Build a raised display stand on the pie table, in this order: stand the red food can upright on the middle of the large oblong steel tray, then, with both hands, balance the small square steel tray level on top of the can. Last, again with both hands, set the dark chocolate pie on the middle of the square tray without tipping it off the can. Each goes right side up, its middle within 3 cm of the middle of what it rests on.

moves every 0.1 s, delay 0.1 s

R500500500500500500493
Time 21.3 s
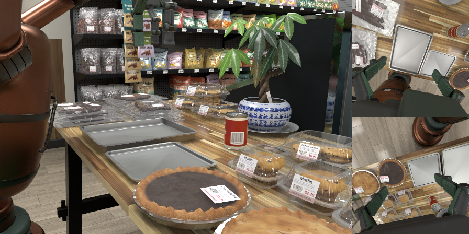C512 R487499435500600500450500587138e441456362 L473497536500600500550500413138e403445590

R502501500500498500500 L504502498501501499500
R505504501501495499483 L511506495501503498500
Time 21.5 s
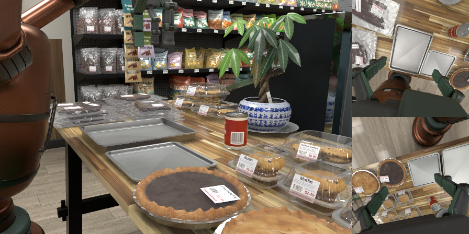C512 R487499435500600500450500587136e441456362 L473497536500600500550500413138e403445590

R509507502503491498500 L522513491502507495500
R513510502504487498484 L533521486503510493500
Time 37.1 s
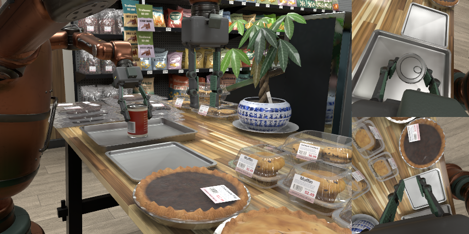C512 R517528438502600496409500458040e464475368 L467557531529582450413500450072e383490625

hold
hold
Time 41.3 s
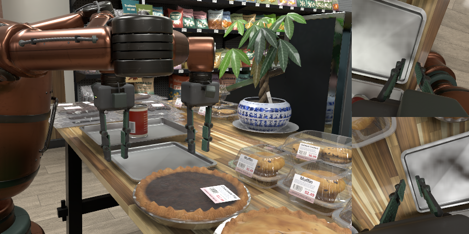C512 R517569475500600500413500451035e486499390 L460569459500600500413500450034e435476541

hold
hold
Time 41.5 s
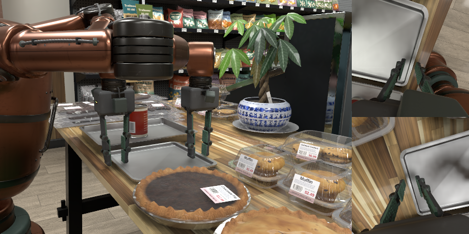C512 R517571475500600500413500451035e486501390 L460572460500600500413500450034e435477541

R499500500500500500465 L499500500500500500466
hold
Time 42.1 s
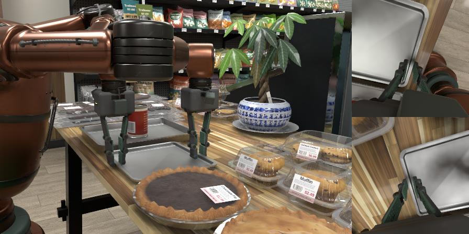C512 R517572475500600501413500451014e486501390 L460572459500600500413500450014e435478541

hold
hold
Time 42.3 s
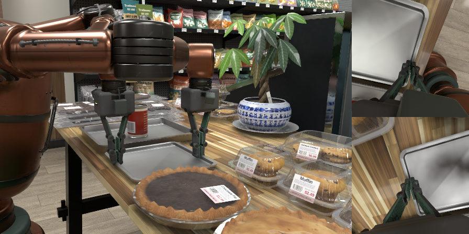C512 R517572475500600500413500451003e486501390 L460572459500600500413500450003e435478541

hold
hold
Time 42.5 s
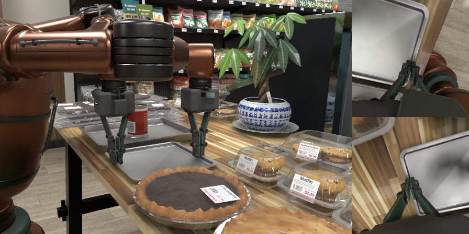C512 R517572475500600500413500451003e486501390 L460572459500600500413500450003e435478541

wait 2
R499492501 L499492501
R499483502 L499483501e497488502
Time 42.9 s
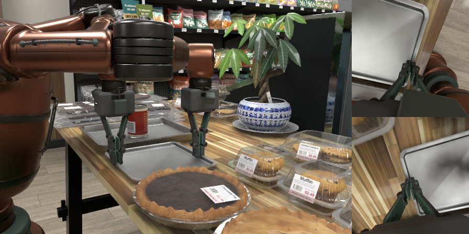C512 R517572475500600500413500451002e486501390 L460572459500600500413500450002e435478541

R499469503 L499469503e495481506
R498458504 L498458504e493475509
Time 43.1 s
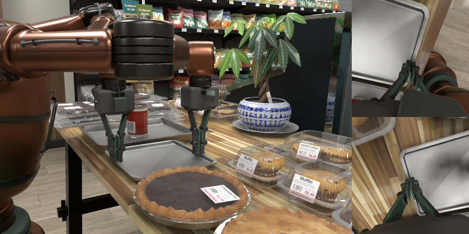C512 R516570475499600501413500450002e486500390 L460570460500600500413500450002e435477541

R498447505 L498448506e492471510
R497442507 L497442508e490470512
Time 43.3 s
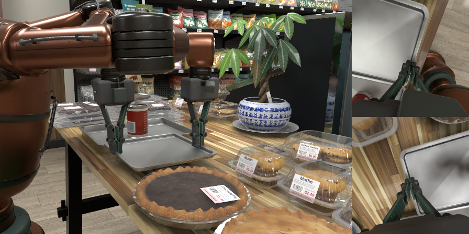C512 R516563476500600500413500450002e486498391 L460563460500600500413500450002e434473542

R496439513 L495440513e488468517
R493441521 L492442520e487471525
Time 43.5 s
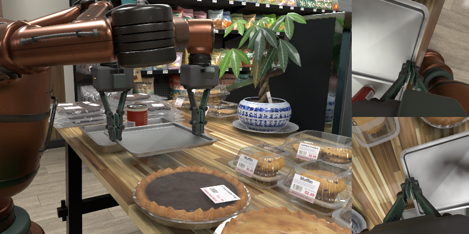C512 R516554477500600500413500451002e486494392 L459554461500600500413500450002e433468544

R488450534 L488450533e485473537
R485461546500500500500 L485461545e483478549
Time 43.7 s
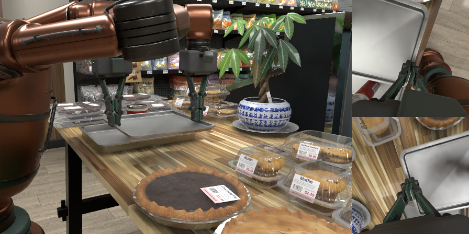C512 R515544480500600500413500451002e487491394 L458545465501600501413501450002e431463547

R482474555 L481474555e481483557
R479485561 L479486561e479489562
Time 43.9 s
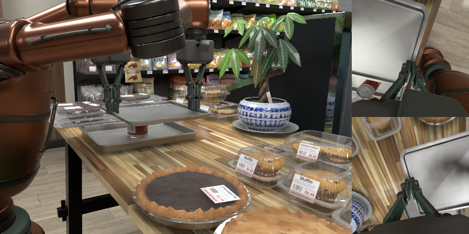C512 R512538487500600500413500451002e490490400 L456538472501600500413501450002e428459553

R478494564 L478494564e477495564
R478497565 L478498565e474498564
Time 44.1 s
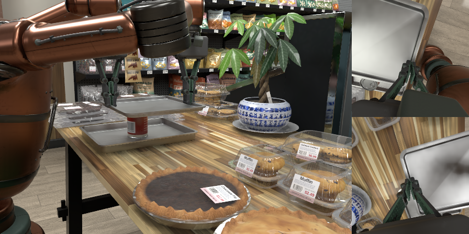C512 R509536497500600499413500451002e493489409 L452536482501600500413501450002e425457563

R478499566e509491558 L477499565e470498562
R478499566e505487558 L477499565e466499560
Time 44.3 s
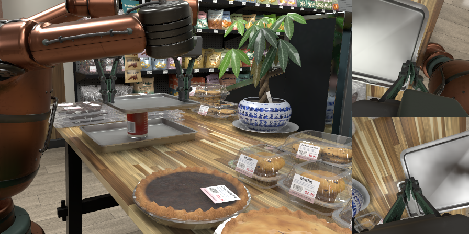C512 R506536507500600499413500451002e495490418 L449536492501600500413500450002e421457573

R478498565e502488559 L478499565e462500558
R478499563e500495559 L478500563e461503556
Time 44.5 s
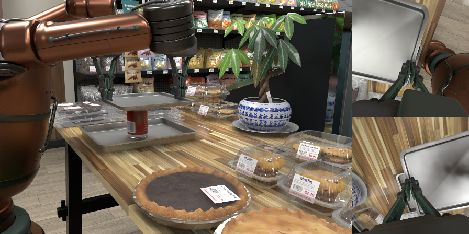C512 R502536518500600499413499451002e496488428 L445536502501600500413500450002e416456583

R480501558e498499555 L480502558e461504550
R483504550 L482504549
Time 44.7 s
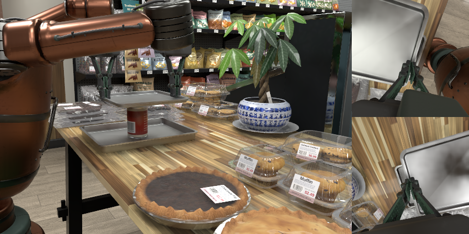C512 R498536528500600499413500451002e496487438 L442536513501600500413500450002e409457592

R488508536 L487508535
R492512522 L492512521
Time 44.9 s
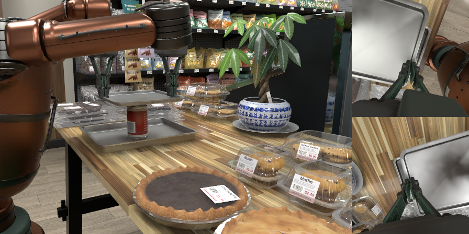C512 R496537536500600499413500451002e496487446 L439537521500600500413500450002e403458600

R497510510 L496511510
hold
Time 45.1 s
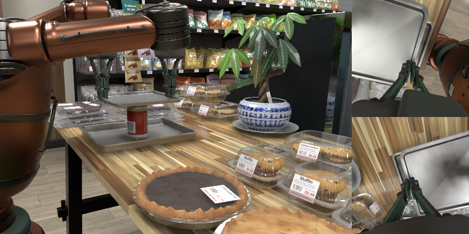C512 R494539539500600500413500450002e495487451 L438539524500600500413500450002e400459604

hold
hold
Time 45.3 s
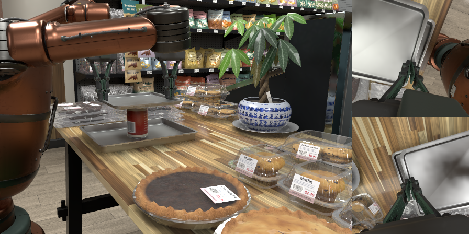C512 R494540540500600500413500451002e495488451 L438540525500600500413500450002e400460604

L499499499
hold
R500501499 L499501499
R500504500 L499504499
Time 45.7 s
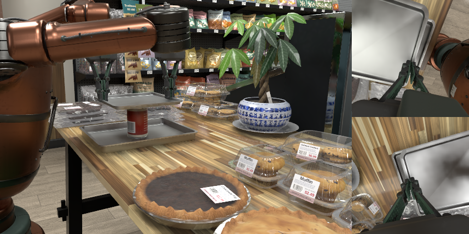C512 R494540540500600500413500450002e495489451 L438540524500600500413501450002e400460604

R500507500 L499507499
R500509500 L500509500
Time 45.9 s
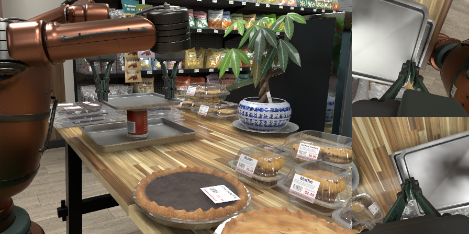C512 R494541540500600500413500451002e495489451 L438541524500600500413501450002e400460604

R500507500 L499507500
L499504500
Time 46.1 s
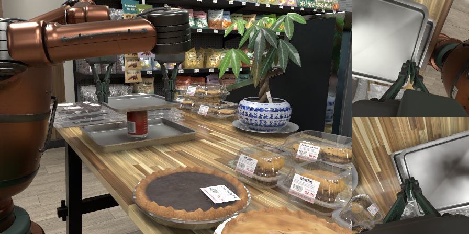C512 R494542540500600500413500450002e496490451 L438543524500600500413500450002e400461604

hold
hold
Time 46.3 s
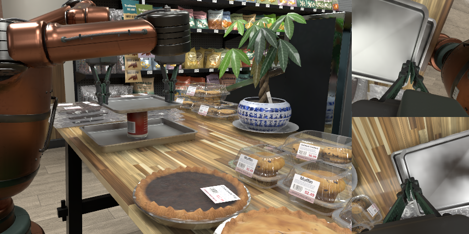C512 R494543540500600500413500451002e496490451 L438543524500600500413500450002e401462605

R500500500500500500528 L499501499500500500528
hold
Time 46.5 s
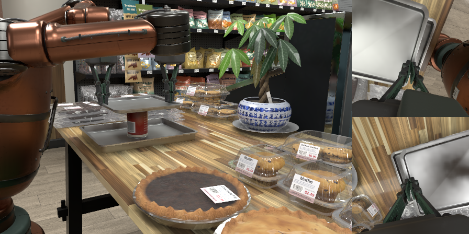C512 R494543540500600500413500451002e496490451 L438543524500600500413501450003e401462605

hold
hold
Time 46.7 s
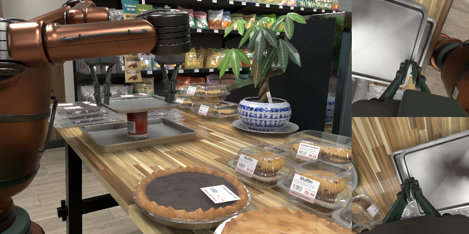C512 R494543540500600500413500450002e496490451 L437543524500600500413500450017e401462604

hold
hold
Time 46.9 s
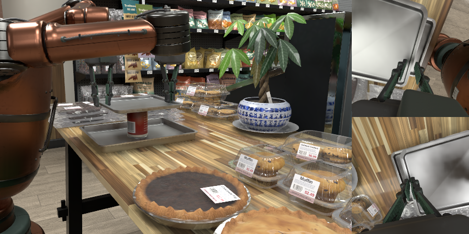C512 R494543540500600500413500451009e496490451 L437543524500600500413501450033e401462604

hold
hold
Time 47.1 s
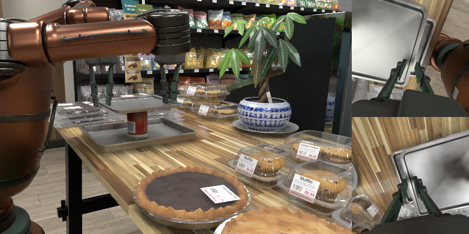C512 R494543540500600500413500451026e496490451 L437543524500600500413501450033e401462604

hold
hold
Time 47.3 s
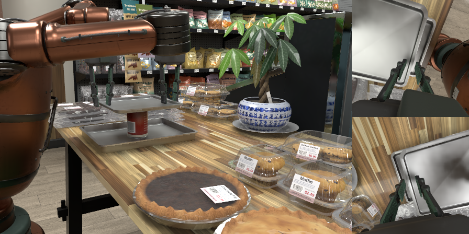C512 R494543540500600500413500451034e496490451 L437543524500600500413501450033e401462605

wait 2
R500490500 L500491500
R500481497500500500504 L501482499499500500500
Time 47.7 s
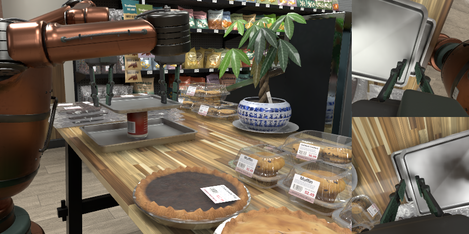C512 R494543540500600500413500451034e496490451 L437543524500600500413501450033e401462605

R502472486501500500500 L504473491498500499500
R505471471502500500511 L508470482496500498504
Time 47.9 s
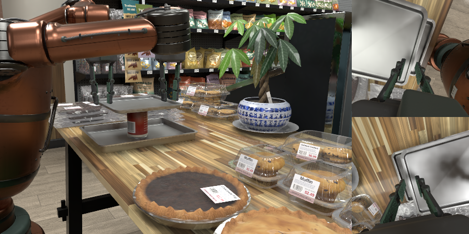C512 R494540539500600500413500451035e496489451 L438541524500600500413500450034e400461605

R509480454502499501500 L512478472495499497500e508489485
R512492440503499502509 L517487465494499497506e513494484
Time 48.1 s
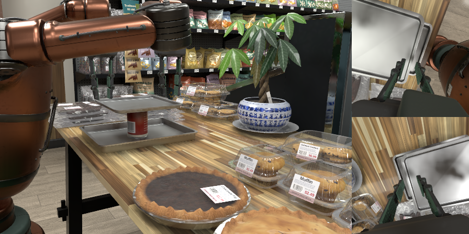C512 R495535535500600501413501450045e496487448 L439536521502600498413500450036e400459604

R513501433503499502500e499501429 L517496463493498496500
R513505430503499502511e494501424 L518499462493498496500
